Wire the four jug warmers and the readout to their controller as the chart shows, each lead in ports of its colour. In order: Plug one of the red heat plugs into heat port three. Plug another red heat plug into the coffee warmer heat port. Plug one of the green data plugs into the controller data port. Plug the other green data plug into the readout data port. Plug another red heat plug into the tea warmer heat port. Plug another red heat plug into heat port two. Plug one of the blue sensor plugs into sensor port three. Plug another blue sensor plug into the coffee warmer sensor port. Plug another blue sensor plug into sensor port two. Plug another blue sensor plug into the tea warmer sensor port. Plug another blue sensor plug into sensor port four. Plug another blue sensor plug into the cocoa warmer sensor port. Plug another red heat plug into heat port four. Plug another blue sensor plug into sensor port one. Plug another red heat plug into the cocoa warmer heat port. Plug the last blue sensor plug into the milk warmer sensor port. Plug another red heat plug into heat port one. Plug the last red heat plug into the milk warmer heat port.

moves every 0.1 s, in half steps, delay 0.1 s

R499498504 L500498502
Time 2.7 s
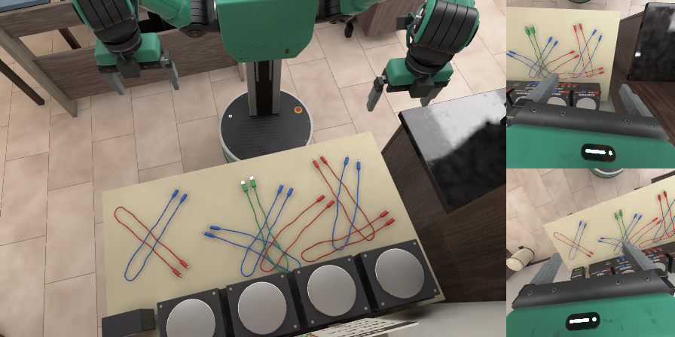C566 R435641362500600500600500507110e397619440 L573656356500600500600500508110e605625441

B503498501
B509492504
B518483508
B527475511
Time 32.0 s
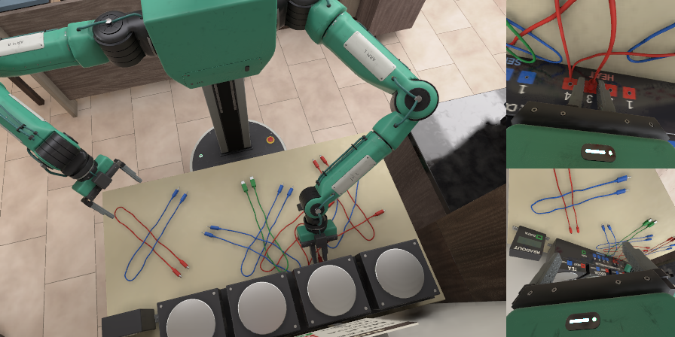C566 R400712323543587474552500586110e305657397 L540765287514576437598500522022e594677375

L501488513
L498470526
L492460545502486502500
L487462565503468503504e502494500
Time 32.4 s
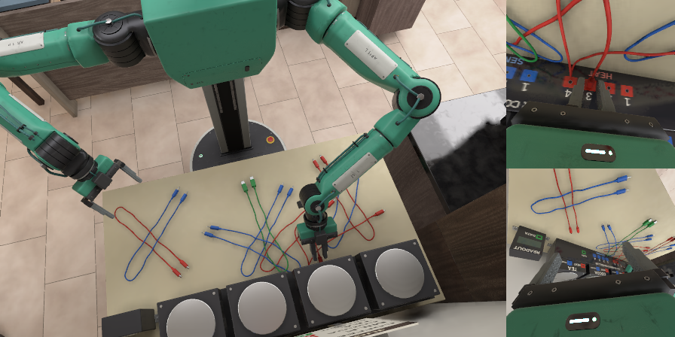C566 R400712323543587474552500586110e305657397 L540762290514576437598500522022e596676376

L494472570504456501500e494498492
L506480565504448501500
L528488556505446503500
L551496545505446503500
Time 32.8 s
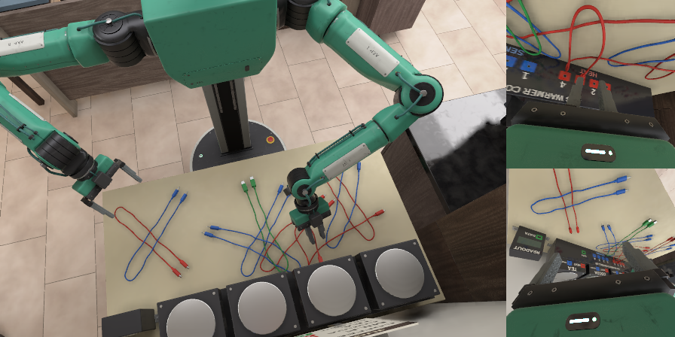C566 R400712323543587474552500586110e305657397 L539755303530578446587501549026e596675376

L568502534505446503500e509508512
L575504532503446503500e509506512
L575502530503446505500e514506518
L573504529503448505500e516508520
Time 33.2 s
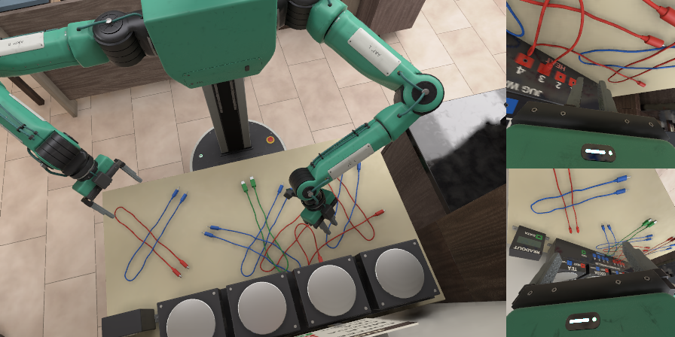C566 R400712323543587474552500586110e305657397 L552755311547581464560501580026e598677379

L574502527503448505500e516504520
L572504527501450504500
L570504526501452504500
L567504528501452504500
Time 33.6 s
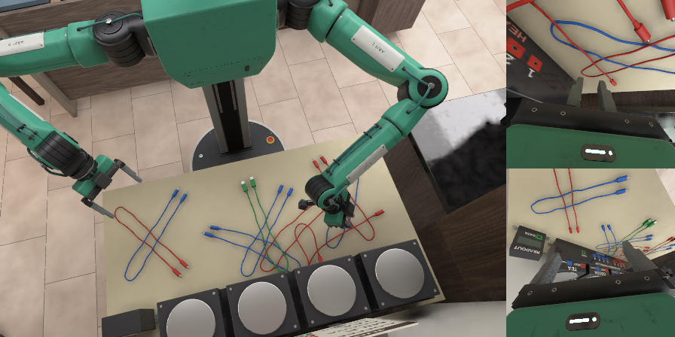C566 R400712323543587474552500586110e305657397 L567756317553583485526501597026e602678384

L568502526501452504500
L566502525501454504500e514500520
L566502525499456504500e514498520
L562502524499456504500e514502522
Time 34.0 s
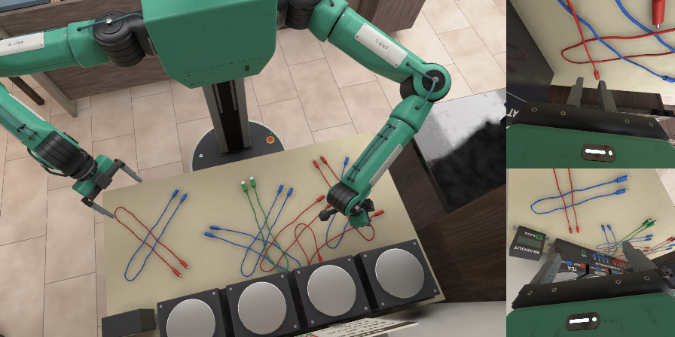C566 R400712323543587474552500586110e305657397 L582757322552585505490500599026e606680390

L556504523499460504500e512502519
L545502519499468504500
L528498511500480502500
L511498507
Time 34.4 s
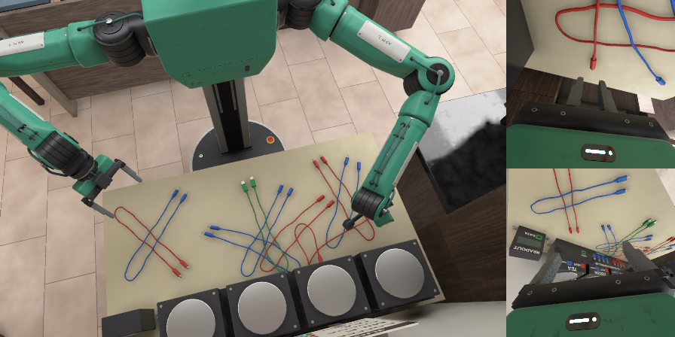C566 R400712323543587474552500586110e305657397 L594758327546587519462500592026e609680394

hold
hold
hold
hold
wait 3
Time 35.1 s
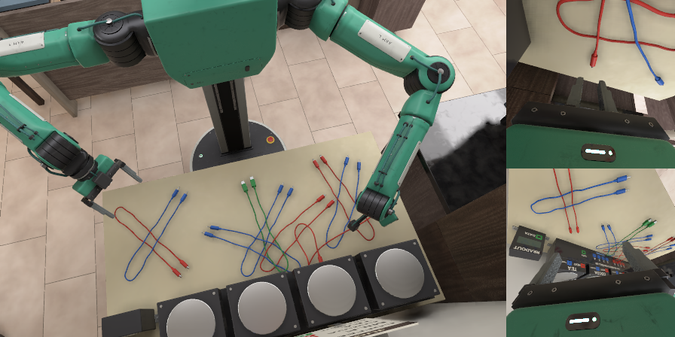C566 R400712323543587474552500586110e305657397 L595758327545587521459500591026e609680395

L500524502500498500500
L500550502500496500500
L500562502500496500500
L502558502
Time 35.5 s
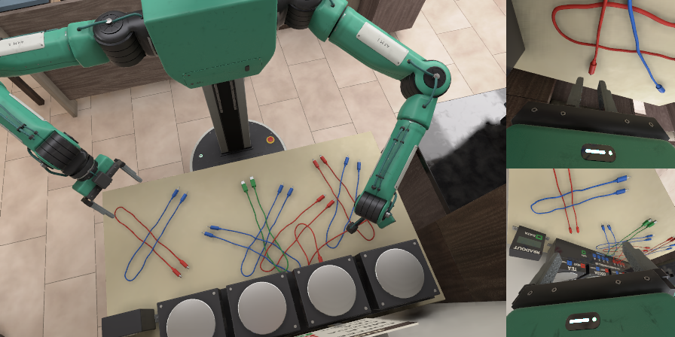C566 R400712323543587474552500586110e305657397 L595765327545587522457500590026e607683394

L502542502498498500500
L500526502
hold
L500502502
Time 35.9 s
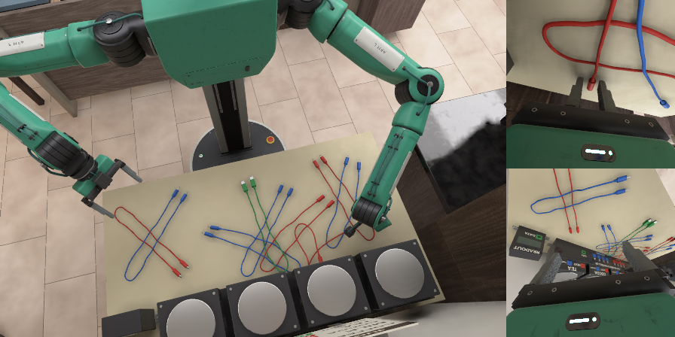C566 R400712323543587474552500586110e305657397 L595774327545587522456500590026e605688393

hold
hold
L502502502
L502506502
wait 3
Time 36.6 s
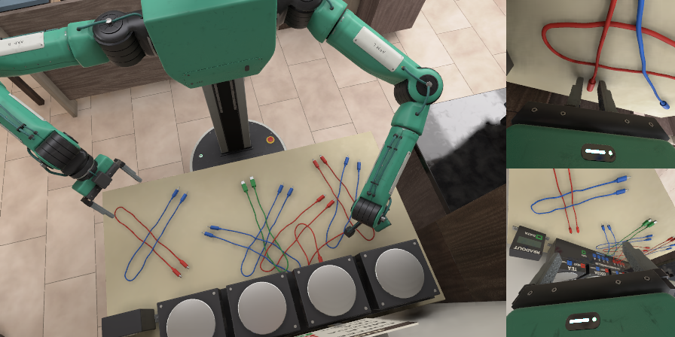C566 R400712323543587474552500586110e305657397 L595774327545587522456500590026e605688392

L502506502500500502474
hold
hold
hold
hold
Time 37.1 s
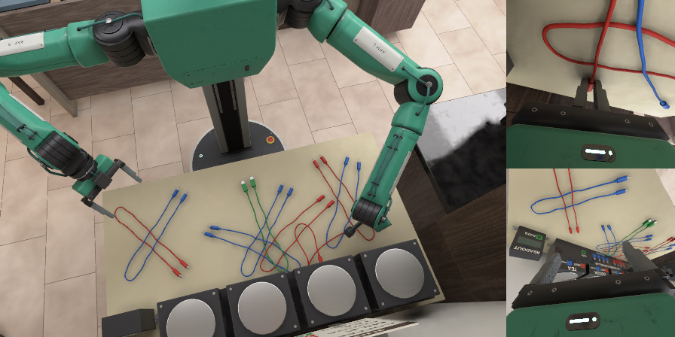C566 R400712323543587474552500586110e305657397 L595774327544587522456500590011e605688392

hold
L494480501500504500500e503486497
L489456495500510500500e507474497
L488444491498528500500e512470503
L487448493500546500500e516468510
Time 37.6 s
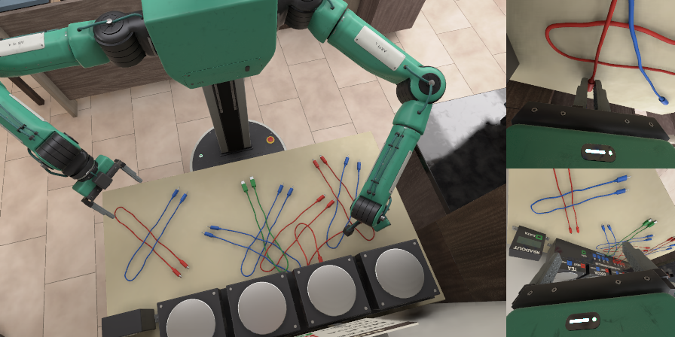C566 R400712323543587474552500586110e305657397 L593769326545587520459500591011e606685392

L489452493500556500500
L495454497500558500500
L498456500500558500500
L502456500500556500500
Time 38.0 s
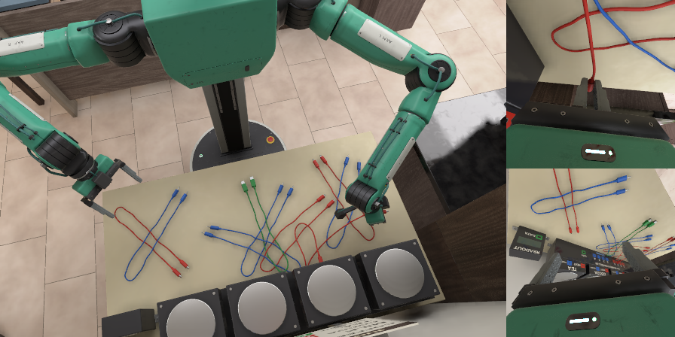C566 R400712323543587474552500586110e305657397 L591759324550587501497500600011e611678397

L502454502498556500500e527466543
L502454502498558500500e527462545
L502454502500558500500
L503456503500558500500
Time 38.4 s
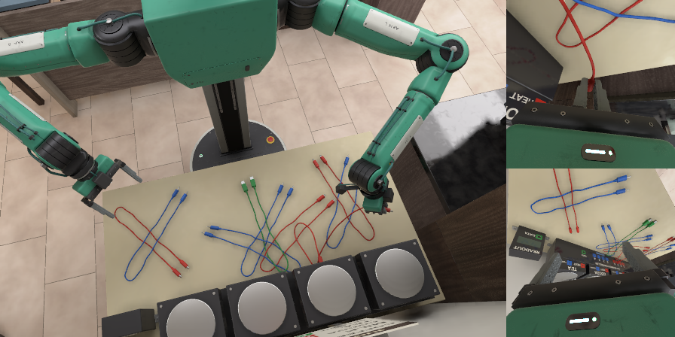C566 R400712323543587474552500586110e305657397 L591749324546587480539501592011e617671407

L504458499500556500500
L503464495500554500500
L504474484500554500500
L508486475498552500500e508484527
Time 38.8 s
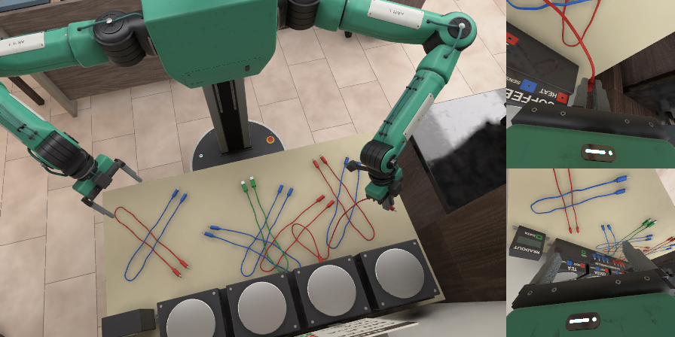C566 R400712323543587474552500586110e305657397 L592741324534587463574500568011e621666419

L510498465498548500500
L509504459500546500500
L507512459500540500500
L508512463498530500500
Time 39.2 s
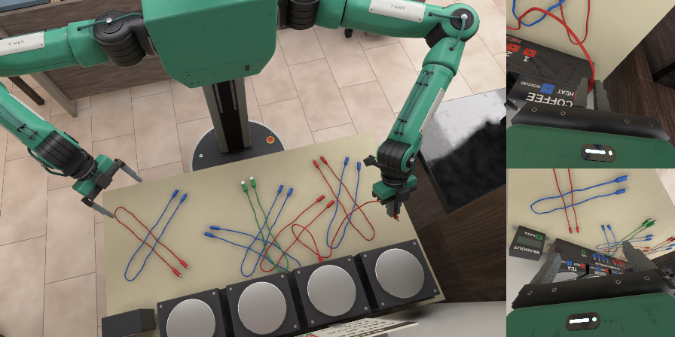C566 R400712323543587474552500586110e305657397 L594740316518587453593500537011e622664422

L506508481498516500500
L501500496
hold
hold
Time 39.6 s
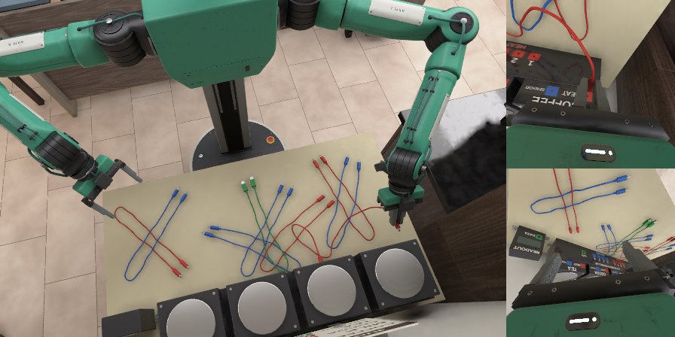C566 R400712323543587474552500586110e305657397 L595742311511586451597501523011e622664420

L504500481500502498500
L509502461
L509502461
L506500473
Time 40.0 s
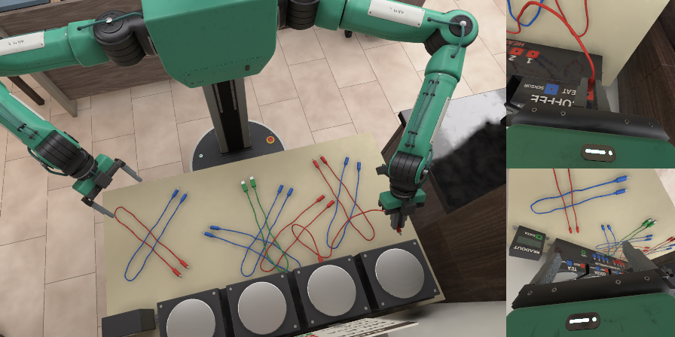C566 R400712323543587474552500586110e305657397 L596742307511586451598500522011e621665416

L504498481e493496478
L504496484
L502498484
L504498481
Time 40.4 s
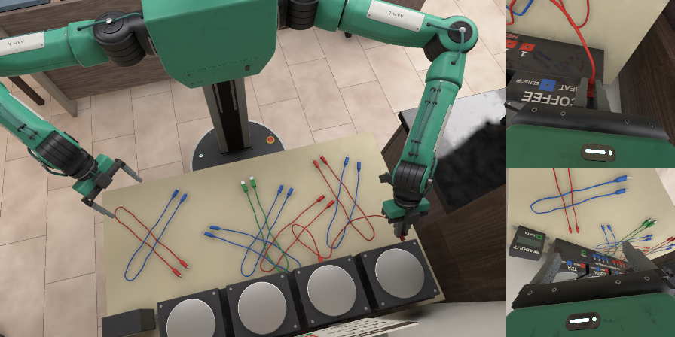C566 R400712323543587474552500586110e305657397 L597743302512587451597500522011e619665412

L504498482
hold
hold
hold
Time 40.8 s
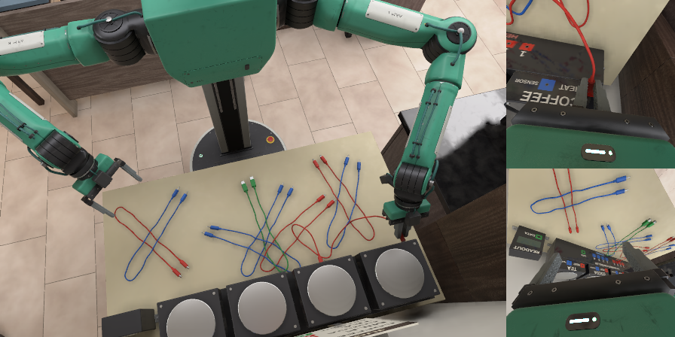C566 R400712323543587474552500586110e305657396 L597743302511587453598500522011e619665411

L503496486498500500500
L503496488500500500500
L502496490502500500500
L500494492504500501500
